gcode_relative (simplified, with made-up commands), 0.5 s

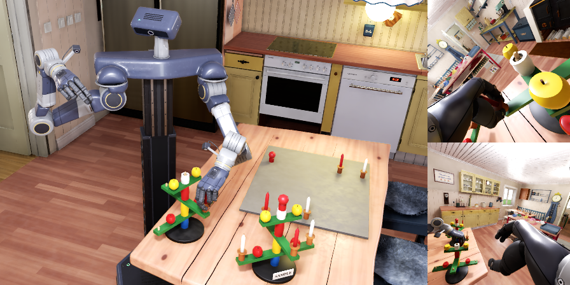R 339 -303 473, 35 58 -74, 91 0 42, 46, tips 15 16 125, 23 77 126, 6 78 126, -10 40 66, -21 39 59. L 602 58 167, 10 -6 -99, -58 81 -11, 10, tips 15 -34 123, 23 -59 125, 5 -58 125, -10 -43 56, -22 -42 51. Base. Camera 1809 -273 1063, -85 25 -46, 26 97 4

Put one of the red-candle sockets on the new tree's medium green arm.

T1 G91 G1 X0.0 Y0.0 Z0.0 A0.0 B0.0 C0.0 S46.2
T2 G91 G1 X0.0 Y0.4 Z-15.7 A-0.8 B1.7 C0.0 S0.3
